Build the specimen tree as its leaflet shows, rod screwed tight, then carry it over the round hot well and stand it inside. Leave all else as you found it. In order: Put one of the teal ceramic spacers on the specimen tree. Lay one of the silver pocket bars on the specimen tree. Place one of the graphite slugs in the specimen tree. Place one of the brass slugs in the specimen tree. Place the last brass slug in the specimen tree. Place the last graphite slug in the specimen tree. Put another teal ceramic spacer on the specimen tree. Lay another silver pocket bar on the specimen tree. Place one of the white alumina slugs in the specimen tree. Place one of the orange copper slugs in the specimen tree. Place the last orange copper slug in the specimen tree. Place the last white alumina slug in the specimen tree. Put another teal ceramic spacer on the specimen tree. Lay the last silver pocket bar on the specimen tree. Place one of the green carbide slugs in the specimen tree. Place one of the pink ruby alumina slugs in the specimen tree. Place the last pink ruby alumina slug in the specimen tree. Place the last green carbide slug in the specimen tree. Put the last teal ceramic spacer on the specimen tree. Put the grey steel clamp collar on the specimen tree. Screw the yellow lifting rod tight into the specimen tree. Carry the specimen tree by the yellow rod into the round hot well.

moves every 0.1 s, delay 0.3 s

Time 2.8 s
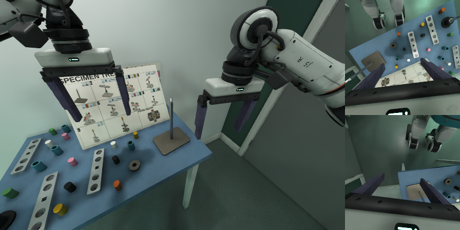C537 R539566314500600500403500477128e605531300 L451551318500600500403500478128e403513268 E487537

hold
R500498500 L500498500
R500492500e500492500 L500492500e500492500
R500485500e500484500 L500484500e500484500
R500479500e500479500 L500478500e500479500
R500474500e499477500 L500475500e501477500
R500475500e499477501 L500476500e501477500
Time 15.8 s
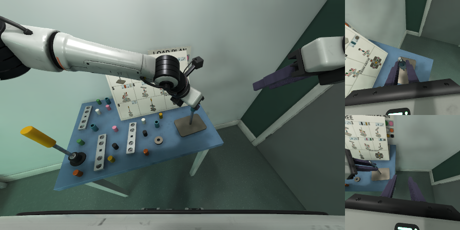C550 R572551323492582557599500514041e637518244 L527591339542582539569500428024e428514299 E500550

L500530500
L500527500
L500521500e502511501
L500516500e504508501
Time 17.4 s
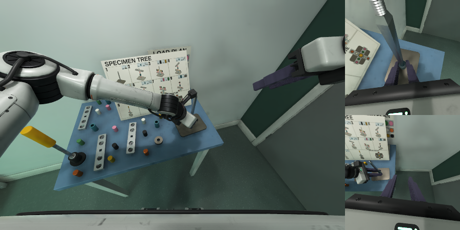C550 R572551323492582557599500514041e637518244 L527617339542582539569500428024e432531301 E500550

hold
hold
L500495500
L500487500
L495481497500499500500
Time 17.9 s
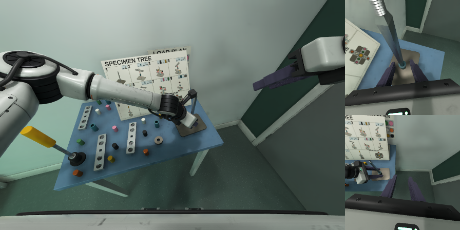C550 R572551323492582557599500514041e637518244 L528617339542582539569500428052e432531301 E500550

L487480491499497501500
L474481486498493502500e482482495
L458483483497489503500e472480491
L447486484497487503500e464483487
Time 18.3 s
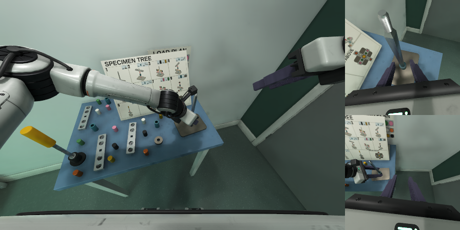C550 R572551323492582557599500514041e637518244 L527612339542582540569500428052e430528301 E500550

L441491488496486503500e461488484
L439495493496486502500e460492481
L438498497497487502500e458494477
L437500500497488502500e460497474
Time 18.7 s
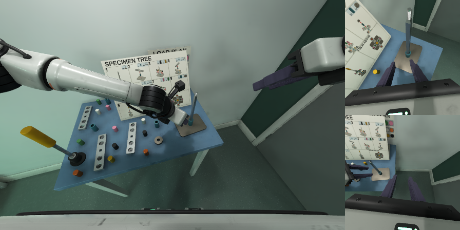C550 R572551323492582557599500514041e637518244 L510604332533584543579500439052e418520297 E500550

L437502503496488502500e459500471
L438503505497489502500e464501470
L438505506497489502500e466503468
L439505508497489501500e470506468
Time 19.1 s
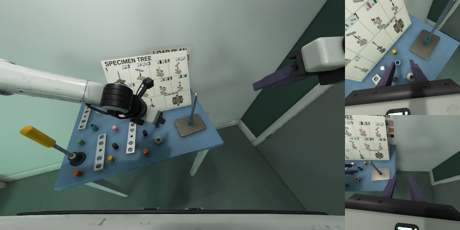C550 R572551323492582557599500514041e637518244 L482602330522587544590500456052e399517287 E500550

L439505510497489501500e474507469
L439506511498490501500e478507470
L440507512499490501500e481509472
L441508514499489501500e483513474
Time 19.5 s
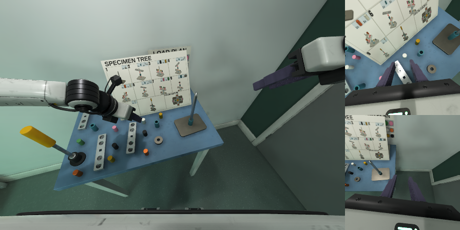C550 R572551323492582557599500514041e637518244 L455604333513589543596499472052e382519272 E500550

L440508514499488501500e487514478
L441508515500488501500
L441509516500488501500
L442510517500487501500
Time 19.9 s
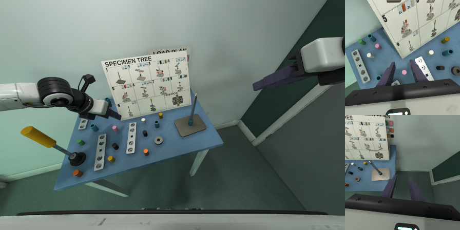C550 R572551323492582557599500514041e637518244 L428607339506590542599499488052e373524259 E500550

L443510517500486500500
L448510515501487500500e501500502
L457509513501490501500e502500505
L470507510500494501500
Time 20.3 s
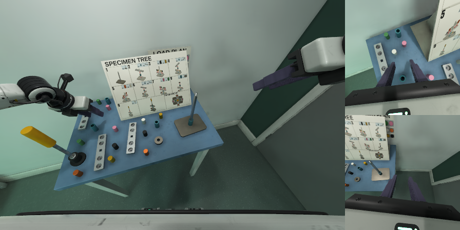C550 R572551323492582557599500514041e637518244 L402611346497591542600500507052e371528254 E500550

L485507505500497501500
L494506502
hold
hold
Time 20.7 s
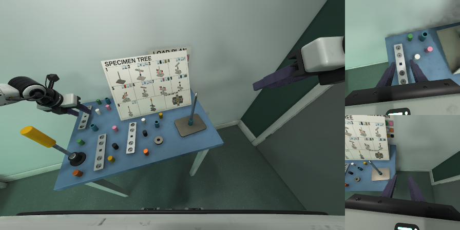C550 R572551323492582557599500514041e637518244 L382615351491591541598500522052e371528255 E500550

L500500500
hold
hold
L501507500
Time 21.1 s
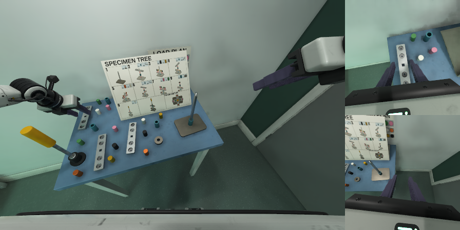C550 R572551323492582557599500514041e637518244 L381617352490591541597500523052e371529256 E500550

L502513500
L502513500
L501509500
L500505500
hold
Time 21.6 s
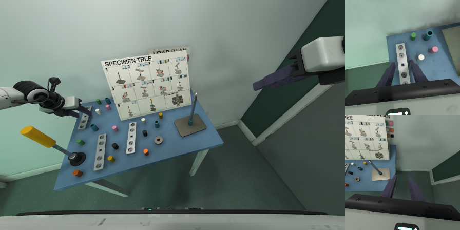C550 R572551323492582557599500514041e637518244 L381620352490591541597500523052e372530257 E500550

hold
hold
L500500500500500499473
hold
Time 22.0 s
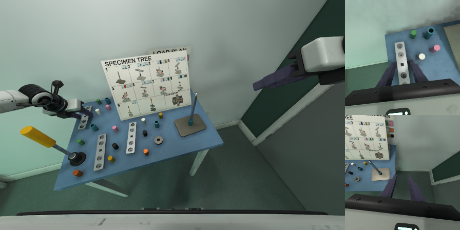C550 R572551323492582557599500514041e637518244 L381622352490591541597500523052e372530257 E500550

hold
L500500500
hold
hold
L501500500500500500500
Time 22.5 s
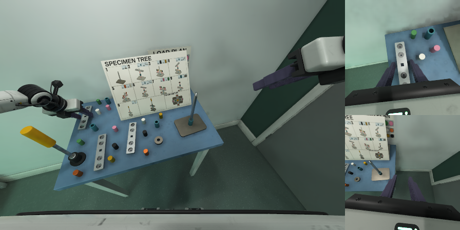C550 R572551323492582557599500514041e637518244 L381622352491591541597500523052e372530257 E500550

hold
L501495500
L500487499
R500500500 L506476497500502500500
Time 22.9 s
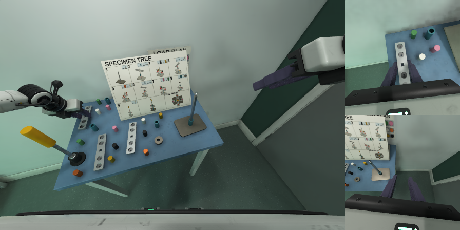C550 R572551323492582557599500514041e637518244 L381622352490591541597500523036e372530257 E500550

L516466491500506500500
L527461486500511500500
L536461484500514500500
L542463484500516500500
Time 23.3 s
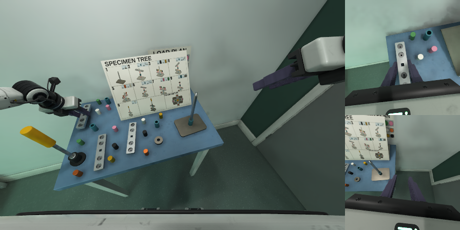C550 R572551323492582557599500514041e637518244 L383617351491591541598500521036e371529255 E500550

L545466485499517500500e499490494
L548469486499517500500
L551471488500517499500
L552473489500516499500
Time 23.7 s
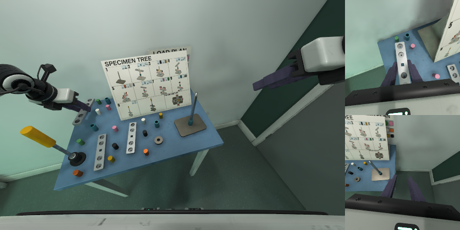C550 R572551323492582557599500514041e637518244 L397600344499590543600500502036e368527247 E500550

L552475490500516500500
L554476492500515500500
L555477493500514499500e513480522
L555479494500514499500
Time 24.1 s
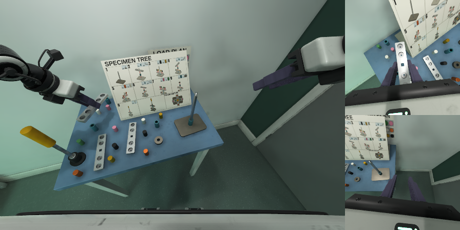C550 R572551323492582557599500514041e637518244 L419587339510590541597500477036e369523249 E500550

L555480495500515500500
L556482496500515500500
L557483497500514499500
L557484498500514499500e529483529
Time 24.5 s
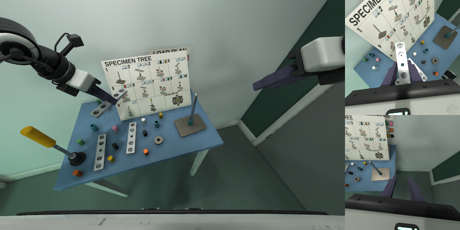C550 R572551323492582557599500514041e637518244 L443577335519590538590500455036e375515259 E500550

L557484500500514500500e533483529
L557485501500515499500e535487528
L557488501500515499500e536491526
L557489503501516499500e539494525
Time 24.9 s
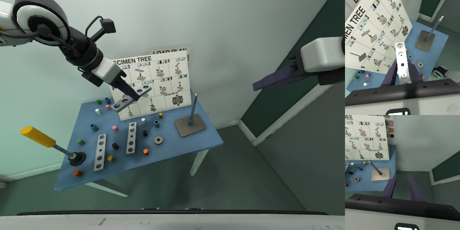C550 R572551323492582557599500514041e637518244 L469569334526591532577500436036e387507273 E500550

L557490504501516499500
L557492505501516499500
L556494506501515500500
L551498507500512500500
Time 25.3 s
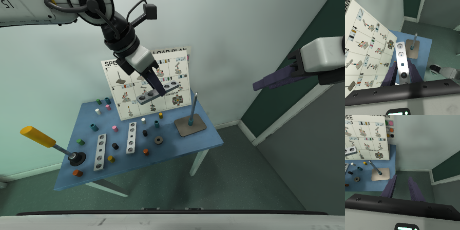C550 R572551323492582557599500514041e637518244 L494563335533591525560500420036e404502285 E500550

L542502507501509499500
L529505505501505499500
L513506503501502499500
L504505502
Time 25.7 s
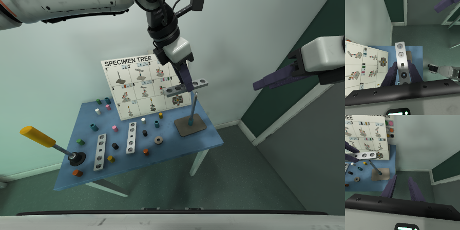C550 R572551323492582557599500514041e637518244 L519561337538591516540500409036e425504295 E500550

L500503501
L500502500
hold
hold
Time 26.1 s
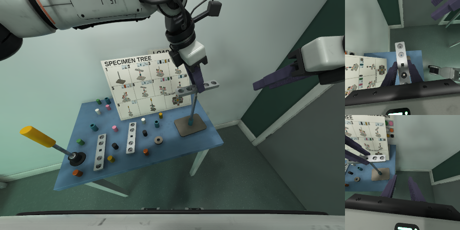C550 R572551323492582557599500514041e637518244 L527564338540591516536501407036e432506297 E500550

hold
L499503500
L498508499
L499511499
L500512500
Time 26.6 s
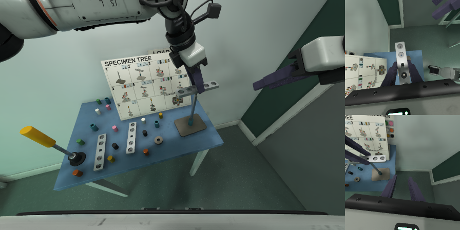C550 R572551323492582557599500514041e637518244 L527564338540591516536500407036e432506297 E500550

L500512500
L499512500
L499516500e500502501
L500520500499500500500e501505502
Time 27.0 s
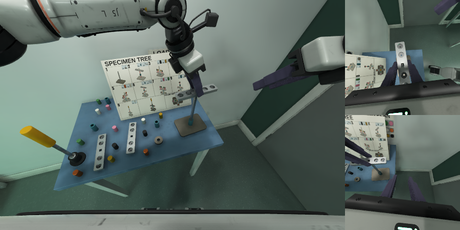C550 R572551323492582557599500514041e637518244 L527569338539591516536500407036e432508297 E500550

L500525499
L500530499
L500533499
L500533499
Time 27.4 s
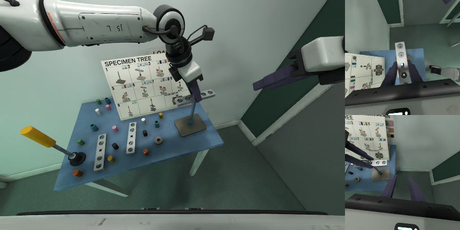C550 R572551323492582557599500514041e637518244 L527576338539591515536500407036e431511298 E500550

L500534499
L500533499
L500530499
L500526499
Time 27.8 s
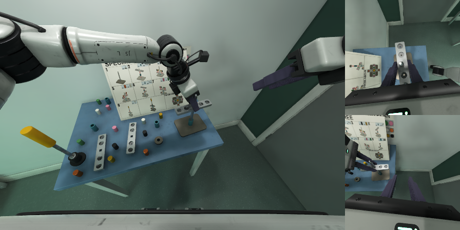C550 R572551323492582557599500514041e637518244 L527591338539591515536500407036e432517300 E500550

L500522499
L500517499
L500510499
L500506499
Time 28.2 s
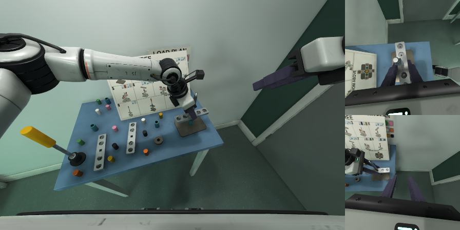C550 R572551323492582557599500514041e637518244 L527605338540591515536500407036e433524301 E500550

hold
hold
hold
R500500500500500500495 L500500500500500500510
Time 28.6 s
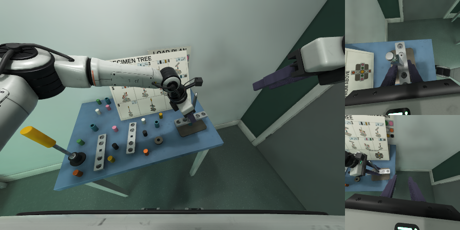C550 R572551323492582557599500514041e637518244 L527610338540591515536500407036e433527301 E500550

hold
hold
hold
hold
hold
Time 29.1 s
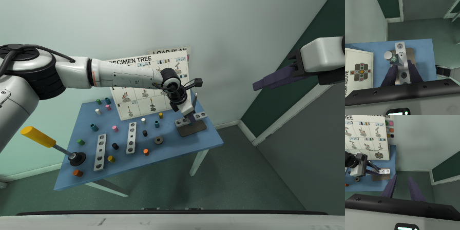C550 R572551323492582557599500514041e637518244 L527611338540591515536500407036e433528301 E500550

R497499500 L500495500
R492496500500499500500 L500488500
R480499500500497500500 L496484498
R464507501499494500500 L490486495
